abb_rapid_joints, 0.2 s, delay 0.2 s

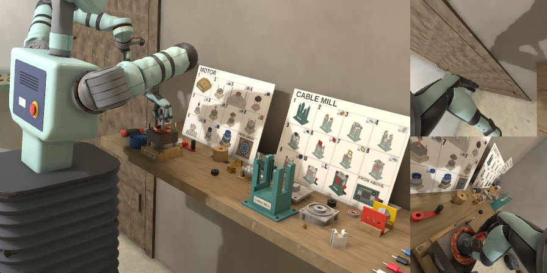R joints 110 18 -94 91 -135 137 -62, 418 -2 127, 1 -3 -100, 21 -98 3, 2, tips 15 28 91, 15 47 93, 5 38 52. L joints 131 84 -116 114 -133 105 -106, 484 351 261, 0 0 -100, -56 -83 0, 81, tips 13 10 103, 18 -89 104, 3 -90 105. Torso joints 251. Base. Camera -538 -1286 612, 64 70 -32, 75 -66 6
T_ROB_R: MoveAbsJ [110.2,17.6,-93.6,90.5,-135.4,137.0,-62.2], vmax, fine, tool0;
T_ROB_R: g_MoveTo 1.6;
T_ROB_R: Set_thumb [15.4,28.3,90.9];
T_ROB_R: Set_index [15.3,47.1,92.7];
T_ROB_R: Set_middle [5.4,37.8,52.3];
T_ROB_L: MoveAbsJ [130.5,83.7,-116.1,114.5,-133.1,104.6,-106.4], vmax, fine, tool0;
T_ROB_L: g_MoveTo 80.6;
T_ROB_L: Set_thumb [12.8,10.4,103.3];
T_ROB_L: Set_index [17.8,-89.1,104.2];
T_ROB_L: Set_middle [3.4,-89.6,105.2];
Set_torso [251.5];
Set_base [0.0,0.0,0.0];

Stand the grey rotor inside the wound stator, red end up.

T_ROB_R: MoveAbsJ [109.7,17.5,-93.8,90.7,-135.3,136.3,-61.5], vmax, fine, tool0;
T_ROB_R: g_MoveTo 0.0;
T_ROB_R: Set_thumb [16.0,39.3,84.9];
T_ROB_R: Set_index [17.8,35.1,84.2];
T_ROB_R: Set_middle [5.5,37.8,52.2];
T_ROB_L: MoveAbsJ [130.4,83.6,-116.1,114.4,-133.1,104.5,-106.4], vmax, fine, tool0;
T_ROB_L: Set_thumb [12.7,10.3,103.3];
T_ROB_L: Set_index [17.8,-89.0,104.3];
T_ROB_L: Set_middle [3.4,-89.5,105.2];
Set_base [0.1,0.1,0.0];
